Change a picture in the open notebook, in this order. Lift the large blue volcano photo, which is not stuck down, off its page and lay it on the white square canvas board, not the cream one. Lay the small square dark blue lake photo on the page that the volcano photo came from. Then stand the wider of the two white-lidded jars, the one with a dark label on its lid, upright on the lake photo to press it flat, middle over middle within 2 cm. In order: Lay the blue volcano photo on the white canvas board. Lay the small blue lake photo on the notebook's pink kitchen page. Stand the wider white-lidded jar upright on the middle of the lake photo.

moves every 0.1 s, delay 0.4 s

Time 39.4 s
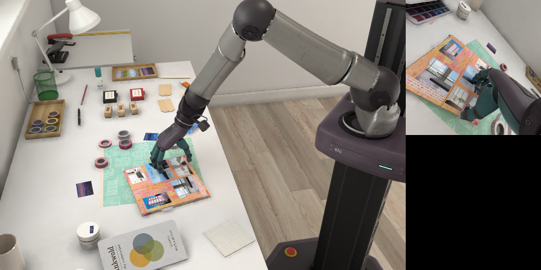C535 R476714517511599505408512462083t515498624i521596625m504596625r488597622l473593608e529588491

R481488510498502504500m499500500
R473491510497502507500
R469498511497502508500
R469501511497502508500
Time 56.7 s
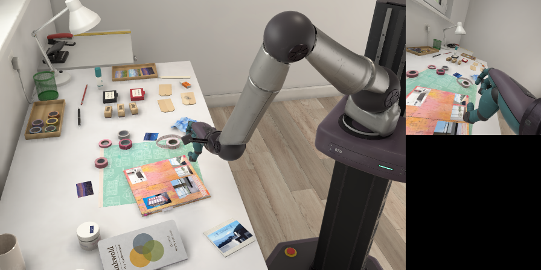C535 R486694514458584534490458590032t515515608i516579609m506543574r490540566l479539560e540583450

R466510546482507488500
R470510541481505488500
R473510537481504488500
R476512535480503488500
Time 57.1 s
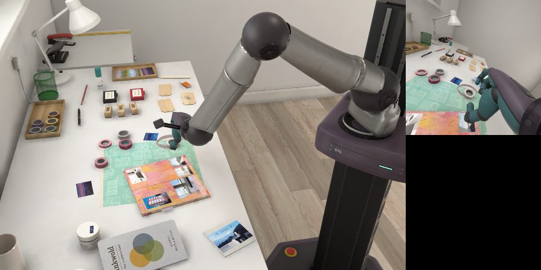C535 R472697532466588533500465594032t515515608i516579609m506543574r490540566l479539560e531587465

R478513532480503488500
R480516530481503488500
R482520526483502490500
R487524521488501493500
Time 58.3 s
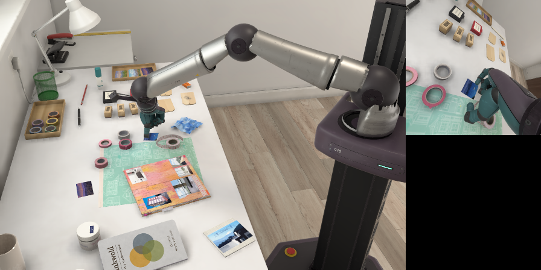C535 R452713559500599487507513599032t515515608i516579609m506543574r490540566l479539560e526613517

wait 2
R502507498
R503515496
R504520496
R503518498
R502512502
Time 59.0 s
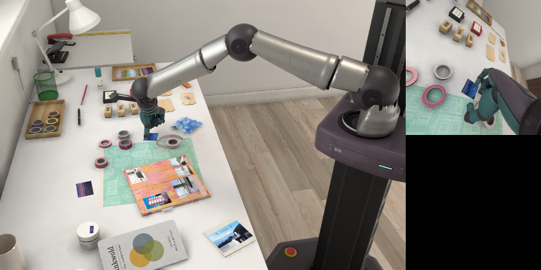C535 R452713559499599488507512599032t515515608i516579609m506543574r490540566l479539560e526613517

R502505506
R502500509
R502499510
R502496508i499501500
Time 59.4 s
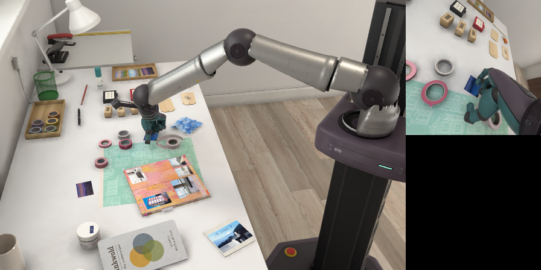C535 R453720558499599488507512599032t515515608i516579609m506543574r490540566l479539560e525616517

R501492506501500500500
R501492507505500500500
R501496509509500499500
R502502510510500499500
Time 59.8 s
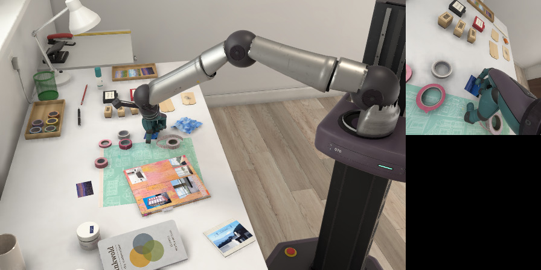C535 R453720561499599488507512599031t515515608i516578609m506543574r490540566l479539560e526617518

R502506509509500499500
R502509506506500500500
R501509503
R501507502
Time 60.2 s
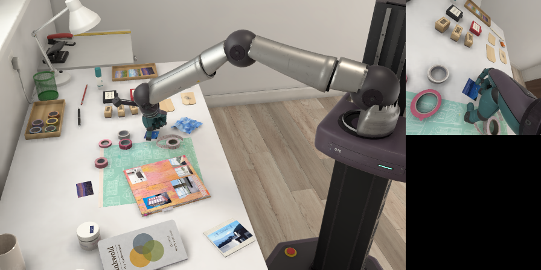C535 R453718564500600494507506600032t515515608i516579609m506543574r490540566l479539560e526617518

hold
hold
Rt501500501
hold
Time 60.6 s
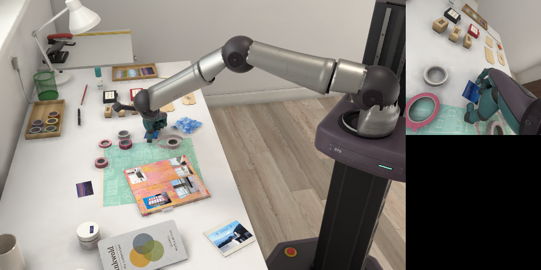C535 R453721566500600501508499600032t515515608i516579608m506543574r490540566l479539560e524620516

R502503500i500500501
Rt503512499i502488499
R502504500t502512499
hold
Rt500501500
hold
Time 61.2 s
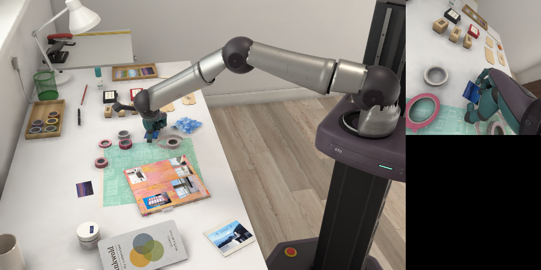C535 R453721566500600501507499600031t515515608i516579608m506543574r490540566l479539560e524621516

hold
Rt501503500
hold
Rt500501500r500500499
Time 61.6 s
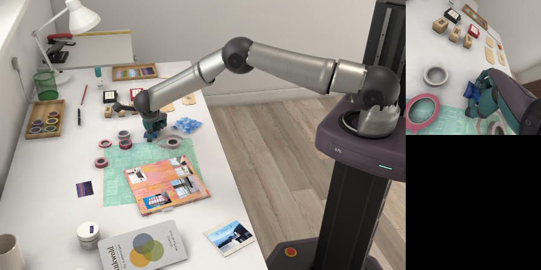C535 R453722567500600501508499600017t517524606i517568607m506543574r490540566l479539560e524621516

Rt500502500i500497500m500500497r500500497l500500498
Rl501500497
Rm500500497r500500497
Rt500502500i500497500m500500497r500500497l501500497
Rm500500497
Rt500502500m500500497r500501498l500501498
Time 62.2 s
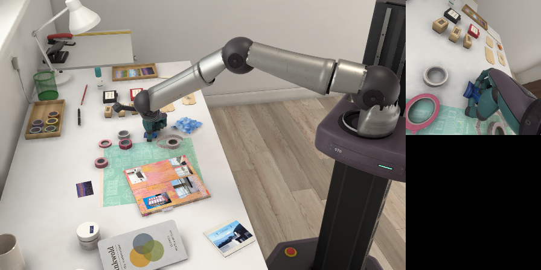C535 R453722567500600501508499600016t517525606i517567607m506544573r490540565l478539559e524621516

Rt500502500i500498500
Ri500498500r500501499
hold
Rt500501500i500498500
Rt500502500i500498500
Ri500498500
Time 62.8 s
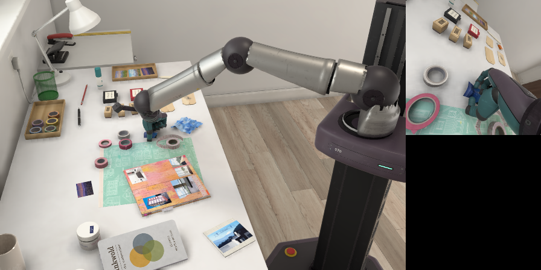C535 R453722567500600501507499600011t517527606i518564607m506544568r490541561l479540555e524621516

Ri500498500m500501499r500500499l500500499
Rt500502500i500497500
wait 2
Ri500499501m500499501r500500501l500500501
Rt501500501m500499502r500500502l500500502
Rm500499503
Rm500500503r500500502l501500502
Rr500500502
Rm500500502l501499502
R501500499m500500502r500499502
R501497499e499498496
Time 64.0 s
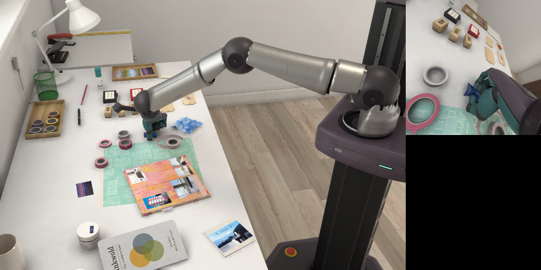C535 R453722567500600501507499600006t518531606i518561607m506543569r490541561l478540555e524621516

R501492499l500500501
R501486499
R502481499m500500501
R502478500
R501481500
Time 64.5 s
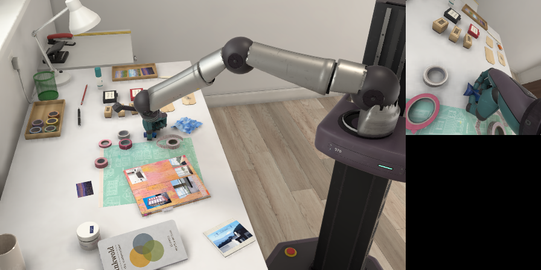C535 R453721567500600501507499600006t518531606i518561607m506543572r491540564l479539558e524621515

R501488500
hold
hold
hold
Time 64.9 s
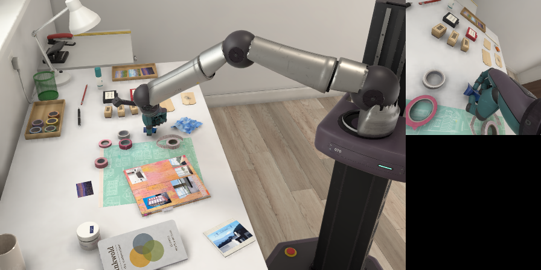C535 R453716566500600501507499600006t518531606i518561608m506543572r490540564l479539558e524616515

R502489495503499502500
R503480489507498505500
R505476482512497509500
R507480477515496511500
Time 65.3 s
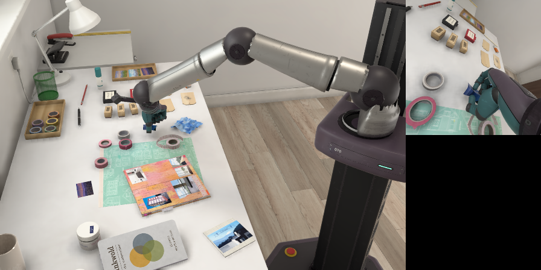C535 R453714567500600501507499600006t518531606i518561608m506543572r490540564l479539558e525614515

R509485474517494513500
R509487470518493513500
R511489463517491512500e496487430
R512490455514489510500e500491426
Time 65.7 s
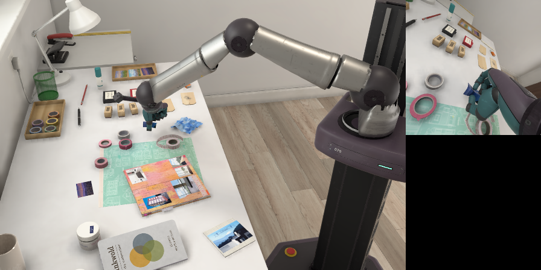C535 R454708563493599509505491599006t518531606i518561608m506543572r490540564l479539558e525607510

R514493446510486506500e505490431
R515496441505484502500e510487442
R515501440500484496500e512484459
R514507444496485492500
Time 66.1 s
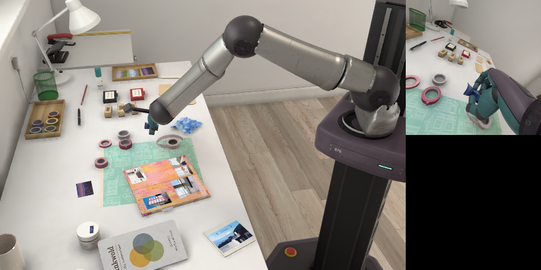C535 R456704553478594528499472596006t518531606i518561608m506543572r490540564l479539558e524598491

R511510453492488488500
R508513463488490485500
R505514471486492484500
R504516476486493483500
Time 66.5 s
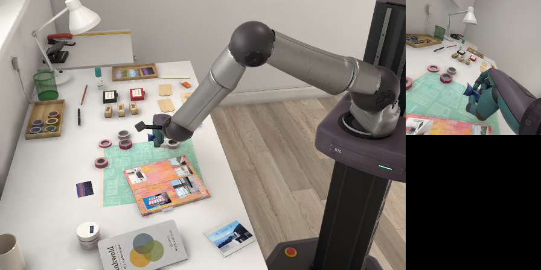C535 R460703534472592528482466593006t518531606i518561608m506543572r490540564l479539558e526594470

R503519479487495485500
R503523483489496487500
R502524488493498491500
R502523493
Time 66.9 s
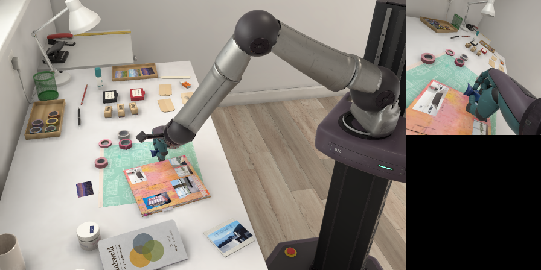C535 R463708520485598513467483593006t518531606i518561608m506543572r490540564l479539558e529589472

R502515496
R502507498499500500500
R501501500
hold
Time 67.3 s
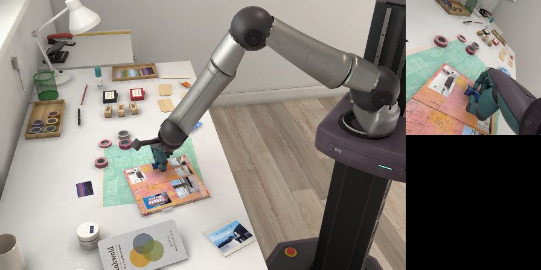C535 R465716514499600502462498592006t518531606i518561608m506543572r490540564l479539558e527590483

hold
hold
hold
hold
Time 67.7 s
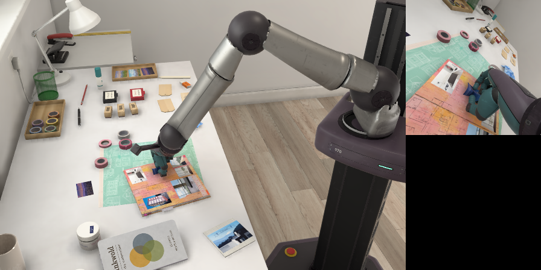C535 R465719514500600501462499592006t518531606i518561608m506543572r490540564l479539558e526593483

R502499501
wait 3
Rt500499500i500501500r500500501
Rt499492502i499508502m500501501l500500501
Rt498487503i498516503m500501502r500500501
Rt497486502i497517502r500500501l500500501
Rt498490501m500500501
hold
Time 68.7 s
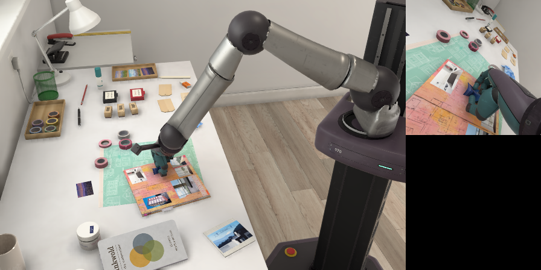C535 R465719514500600501462499592007t518530607i518561608m506543573r490540565l479539558e526593483

Rt500498500i500502500
hold
hold
hold
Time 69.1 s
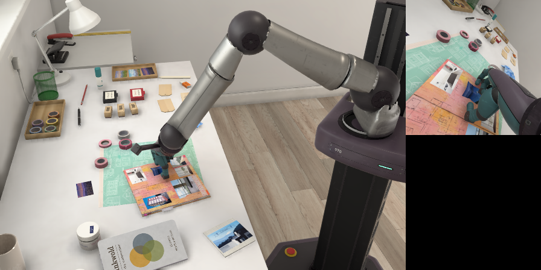C535 R465719514500600501462499592032t515515609i515579610m506544574r491540566l479539559e526593483

hold
hold
hold
hold
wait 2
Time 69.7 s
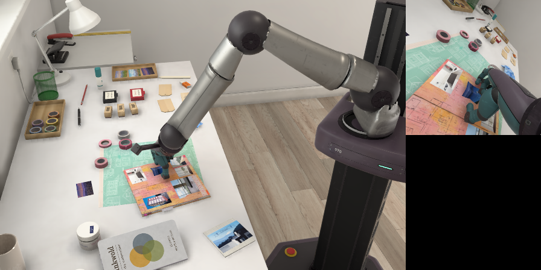C535 R465719514500600501462499592033t515514609i515580610m506544574r491540566l479539559e526593483

R501496500
R501490500
R501481500
R501474500
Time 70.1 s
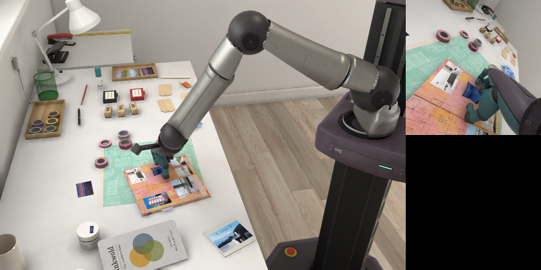C535 R465719514500600501462499592033t515514609i515580610m506544574r491540566l479539559e526593483

R502475500
hold
hold
R501498500
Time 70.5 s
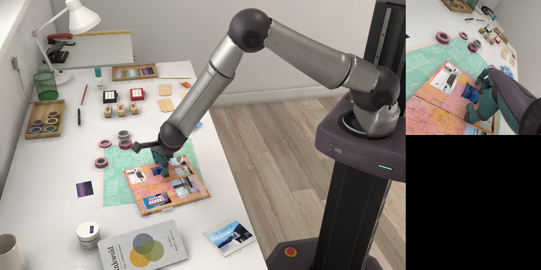C535 R465716514500600501462499592033t515514609i515580610m506544574r491540566l479539559e527591484

hold
hold
R501499500
hold
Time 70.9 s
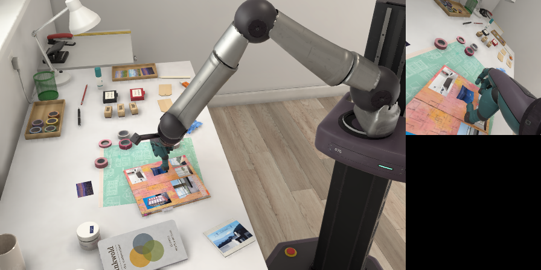C535 R465710514500600501462499592033t515514609i515580610m506544574r491540566l479539559e529586485

Rt500499502i500502503m500500502
Rt502494509i500509511m499502517r500497508l500500502
Rt501485514i503518514m498521540r498505533l502497519
Rt500478511i505520510m498544545r496539554l498517543
Rt500482505i505515503m499554532r493562545l493552544
Rt500489500m500542511r498558521l490563523
Rt499496499m500523501r503533501l494547499
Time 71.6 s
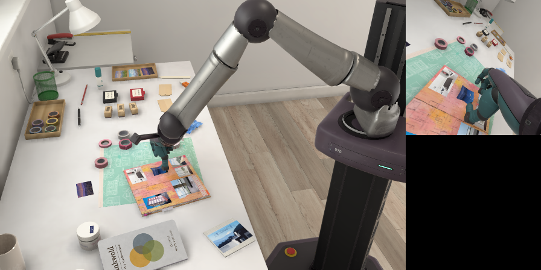C535 R465710514500600501462499592037t516512612i515584615m506543579r491539568l479539560e529586485

Ri501500500r503513498l500517494
Rl501507496
hold
R500493497t500511502i500495501m500489500r500490500l500497501
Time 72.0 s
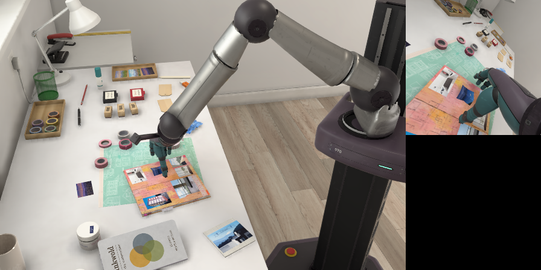C535 R465710514500600501462499592096t516489623i520606624m504597626r485593624l473584610e529586485

R498481492500501501500r500489500e507488494
R495469482500502504500i500497500m500495500r500496500
R490464468500504508500i500502499m500498500r500498500
R486465457500507511500i500504498
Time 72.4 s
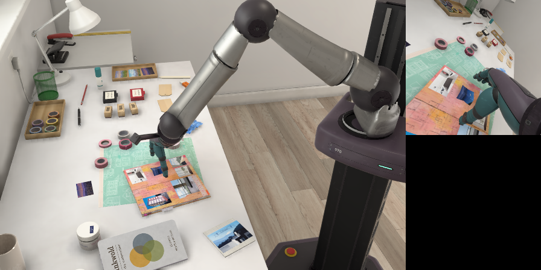C535 R465710514500600501462499592096t515488623i521604625m504606625r488606622l472601604e529586485

R482470448499508513500t500499500i500506498m500500499
R480476444498509514500t500509501i500503499m500498500
R480481442498509515500t500500499i500506498m500499500
R480485441498510516500t500499499i500504498
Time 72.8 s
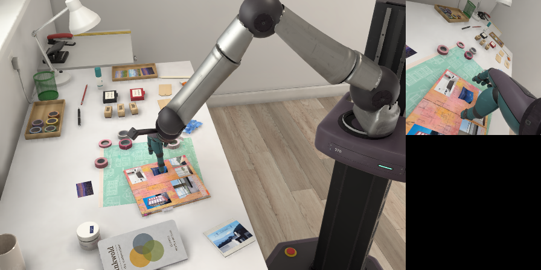C535 R463702509496600501464498593082t515499625i521595627m504597625r488598622l473593608e532582482

R479488440497510516500
R478491440496510516500e500515463
R478494440496509516500
R477497440496509516500
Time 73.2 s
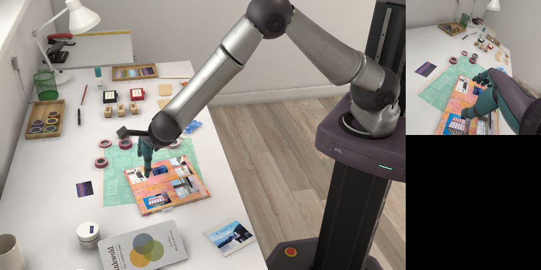C535 R456693490480598500474494596077t515503625i521595627m504595625r488596622l473593608e535579471

R476500440496508515500t500508501m500498500
R476504443495508514500t501522501i500497501m500494500
R477509447495507513500t500498500i501504498m500501500
R479514456496505510500m500502500
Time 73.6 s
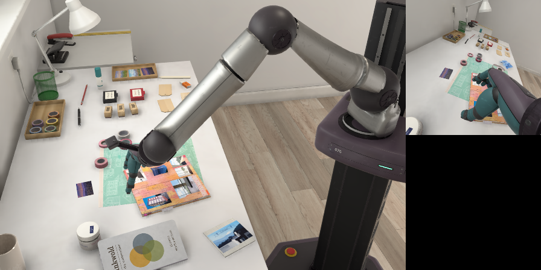C535 R447690470463593500487494599081t515499624i520595627m504595625r488596622l473593608e535584459

R481518468498503507500t499487499i500503498
R486517480i500498499m500501500
R492512491
hold
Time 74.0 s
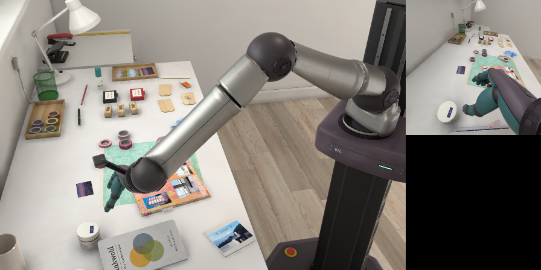C535 R438691450448585500497498600066t516512625i521594627m504591625r488596622l473593608e533595449

hold
hold
R495509498
R489520497
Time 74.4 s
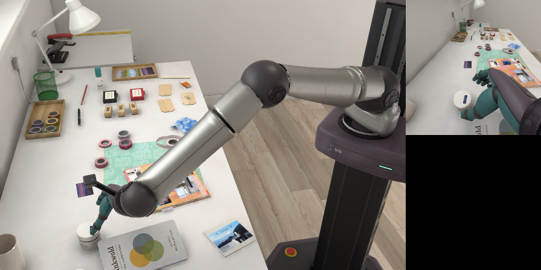C535 R433697442443582500500500600081t515499624i521595625m504595625r488596622l473593608e530606445

R484530496
R483532497
R485529498
R488524500
